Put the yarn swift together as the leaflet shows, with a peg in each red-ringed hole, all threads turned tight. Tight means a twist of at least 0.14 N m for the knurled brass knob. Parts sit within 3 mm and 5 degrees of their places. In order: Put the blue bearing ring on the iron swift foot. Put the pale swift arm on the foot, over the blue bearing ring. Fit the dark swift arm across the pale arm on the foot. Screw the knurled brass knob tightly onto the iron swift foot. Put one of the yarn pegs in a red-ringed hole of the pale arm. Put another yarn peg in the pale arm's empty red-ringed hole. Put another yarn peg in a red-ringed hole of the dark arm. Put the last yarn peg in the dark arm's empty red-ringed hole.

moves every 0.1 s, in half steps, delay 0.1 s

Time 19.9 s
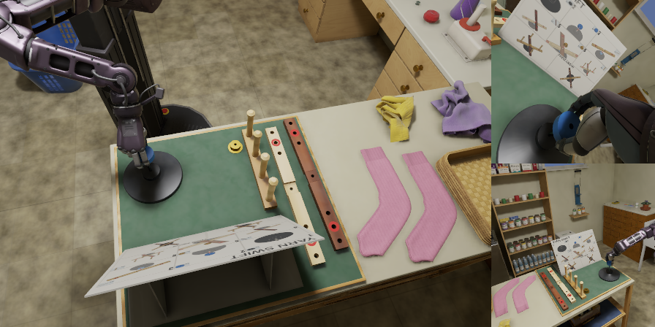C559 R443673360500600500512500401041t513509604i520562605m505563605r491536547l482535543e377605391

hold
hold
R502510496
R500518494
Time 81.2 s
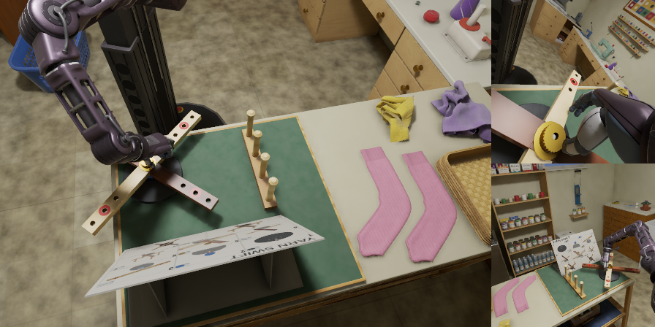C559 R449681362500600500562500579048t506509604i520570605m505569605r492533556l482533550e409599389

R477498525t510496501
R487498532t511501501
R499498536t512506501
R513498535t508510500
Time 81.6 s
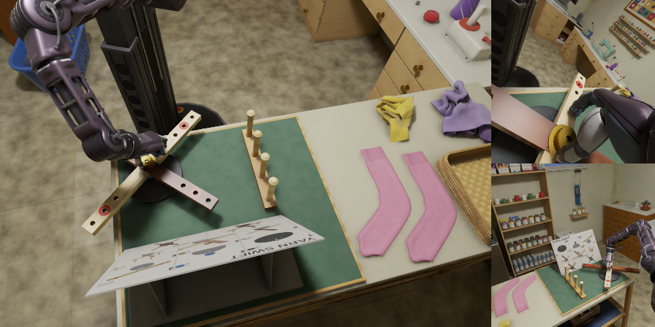C559 R445681366500600500562500578059t513498604i520570605m505569605r492533556l482533550e406596391

R521498525t503512500
R528500513t499512500
R530502503t497508500e506512494
R528500493t496505500
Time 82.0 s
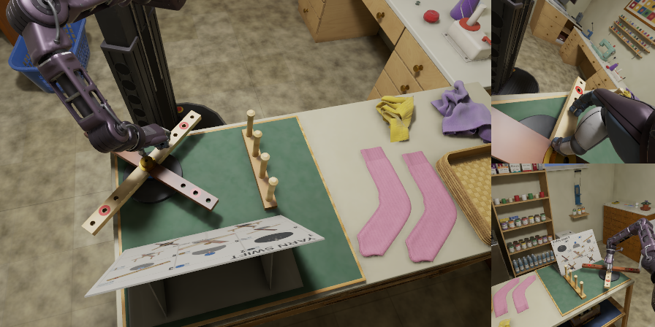C559 R448681370500600500562500578047t521510604i520570605m505569605r492533556l482533550e406596391

R523500485t494501500
R513500478t495497500
R503500476t494495500
R493500476t496494500
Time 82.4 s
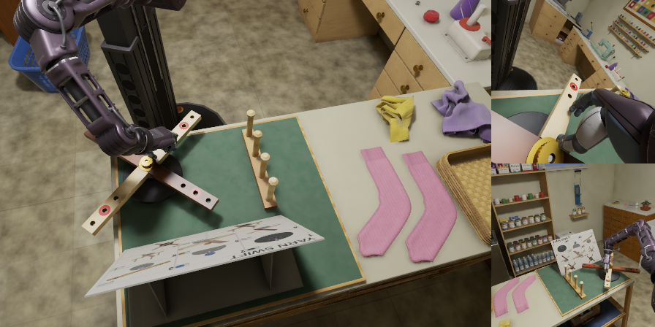C559 R452681367500600500562500578043t514515604i520570605m505569605r492533556l482533550e409599389

R483500479t497492501
R475500485t499491501
R470500495t502491501
R470500509t504492500
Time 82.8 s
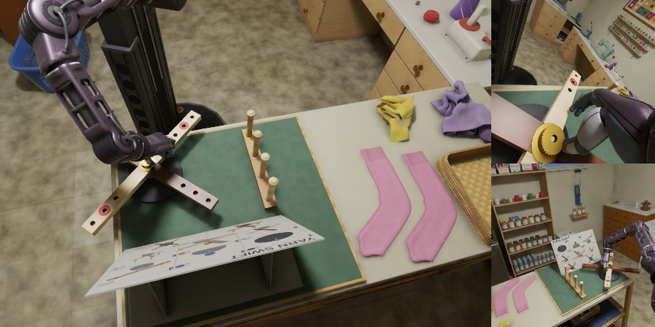C559 R449681363500600500562500578047t507511604i520570605m505569605r492533556l482533550e409599389

R473500519t507494500
R481498529t510499500
R485498531t512504501
R479498529t511508501
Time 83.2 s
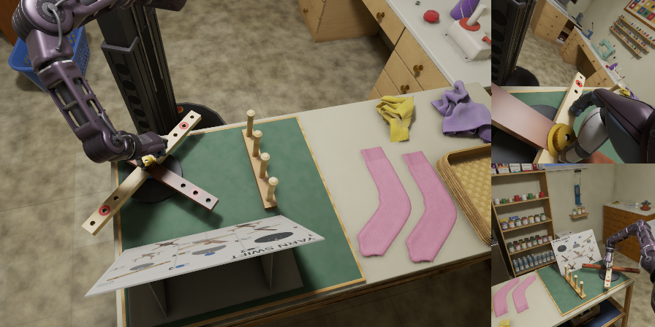C559 R445681365500600500562500578059t509499604i520570605m505569605r492533556l482533550e406597391

R475498515t506510500
R480500487t500507500
R495500466t497503500
R512500460t496501500
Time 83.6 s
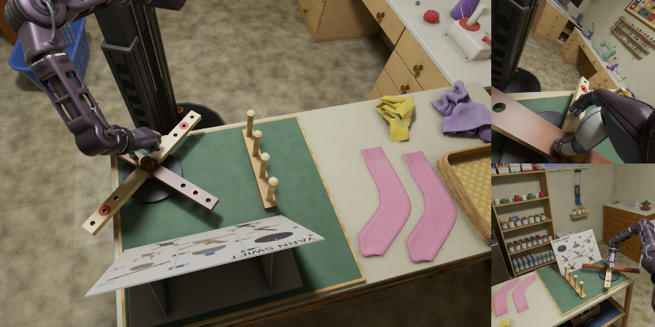C559 R440681365500600500562500578049t517508604i520570605m505569605r492533556l482533550e406597391

R519500467t497500500
R515500483
hold
R502498502
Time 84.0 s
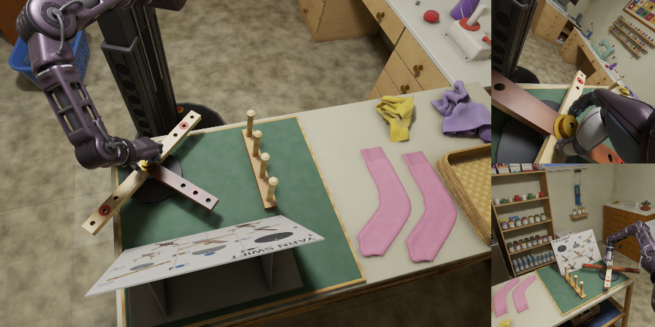C559 R443681359500600500562500578048t513509604i520570605m505569605r492533556l482533550e409600389

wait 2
Rt500503500i500498500m500498500
Rt500505500i500495500m500495500
hold
Rt499505500i500495500m500495500
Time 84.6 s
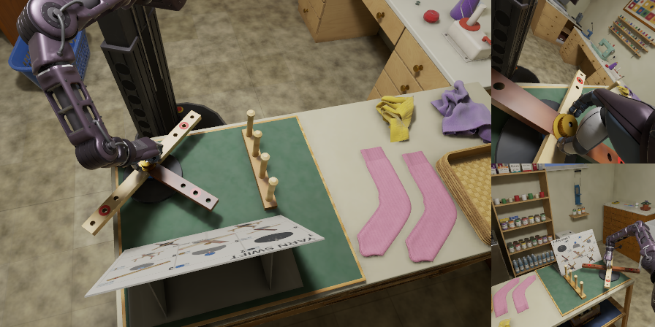C559 R443681360500600500562500578041t513513604i520566605m505566605r492533556l482533550e409600389

Rt499504500i500495500m500495500
Rt500504500i500495500m500495500
Rt500504500i500495500m500495500
Rt500504500i500495500m500495500
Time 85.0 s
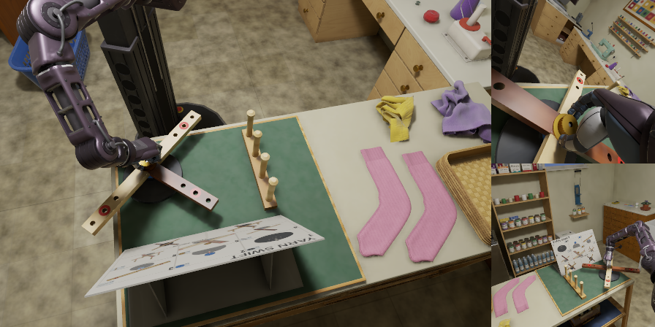C559 R443681359500600500562500578031t512516604i520560605m505560605r492533556l482533550e409600389

Rt500499500i500495500m500495500
Ri500495500m500495500
Ri500495500m500495500
Rt500502500i500499500m500499500
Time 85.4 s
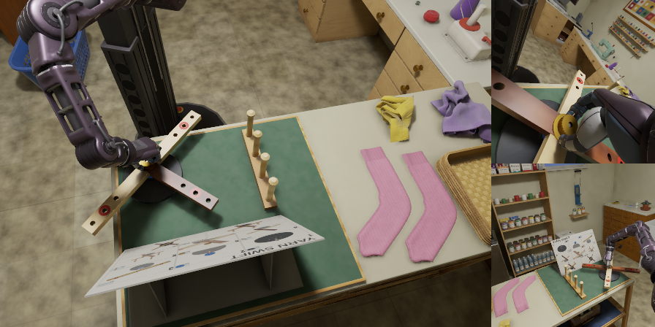C559 R443681360500600500562500578027t512515605i520555606m505554606r492533556l482533550e409600389

Rt501510499i500496499m500497499r500500499l500500499
Rt501517496i499493497m500495497r500500497l500500498
R500500502500502500500t502519495i499491497m499492496
R500500502500532500500t502517496l501500498
R500498500500574500500t502518496i499489497m499490497r500500498l501500498e461480524
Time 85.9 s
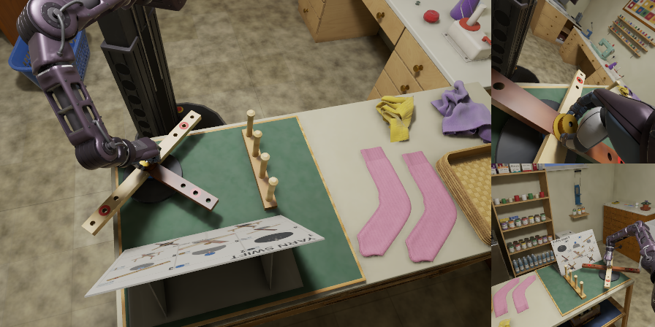C559 R443681359500600500568500574024t512519604i520555605m505554605r492533553l482533548e408599389

R498498500500604500500m500491497r500500498
R498498502500616500500i498489497r500500498l500500498
R498498504500618500500
R498498504500618500500t504518496r500500498l500500498
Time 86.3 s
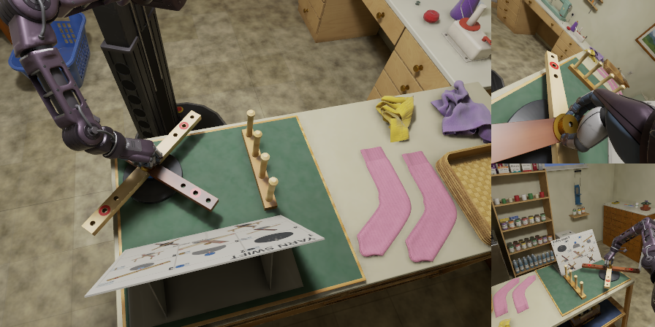C559 R443681359500600500600500508023t510519604i520554605m505554605r492533551l482533546e398591397

R498498506500616500500
R500500506500616500500
R500500508500618500500t505518496m500490496r500501498l500501499
R502498508500618500500e496498504
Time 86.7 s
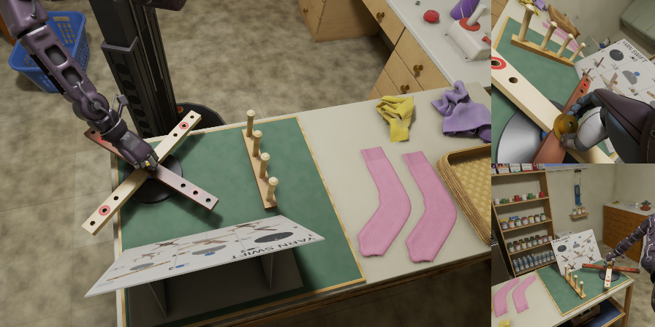C559 R443681359501600500575499434023t510519604i520555606m505555605r492533549l482534544e393586403

R502498508500616500500
R504500508500616500500t508517495i498488496m499488495r500501499l500501499
R502500510500586502500
R502500510502542502500t513516496m499486495
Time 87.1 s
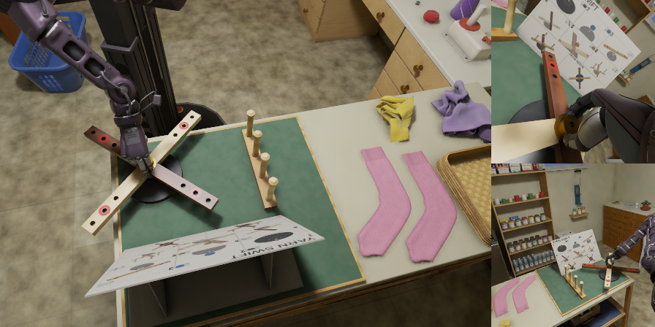C559 R443681359500600499512499401023t510521604i521555605m506558606r492535547l482535543e395589400

hold
Rt507514496m499487495r499501500
R498500508500502500500
hold
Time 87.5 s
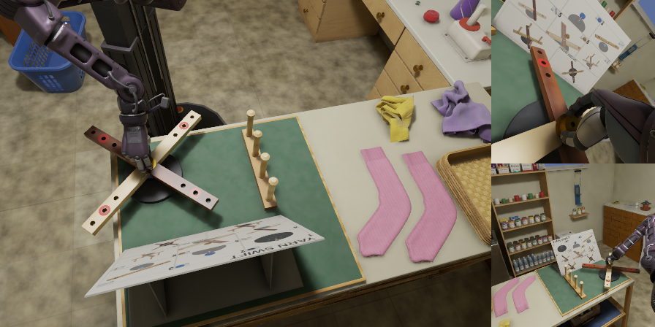C559 R443681360500600500507500400022t513522604i521555605m506559606r491535547l482535543e396589399

Rm499485495
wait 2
R498500506500514500500
R498500506500526500500
R498500506502522500500
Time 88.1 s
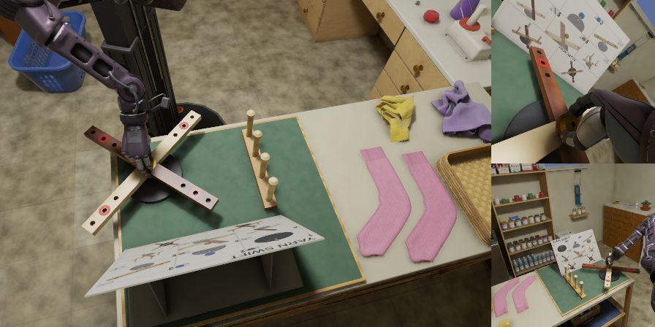C559 R443681360500600499501499400022t513522604i521554605m506559606r491535547l482535543e396590399

hold
hold
hold
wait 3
R496500508500516500500
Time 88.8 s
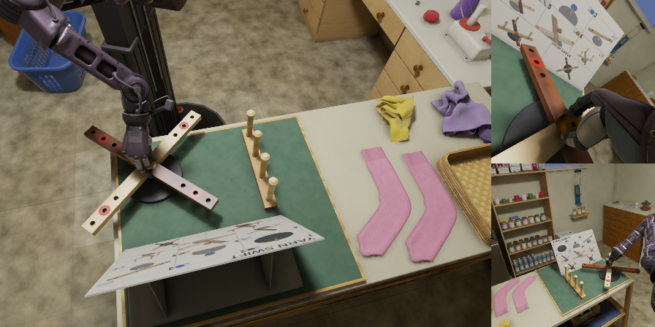C559 R443681360500600500495500400023t512522604i521554605m507559606r491535547l482535543e397591398

R498500508500528500500
R496500508500524502500t507513497r500501499
hold
R494500508502504500500t501510497i498491497m498485494
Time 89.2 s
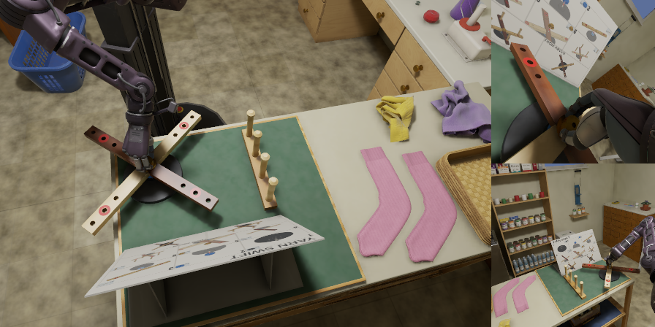C559 R444681359500600499483499401019t518525603i521553605m507559606r491536547l482535543e398592397

Rt499509497i498492497
Rt498509497
Rt498508498
Rt497508498
Ri498493498
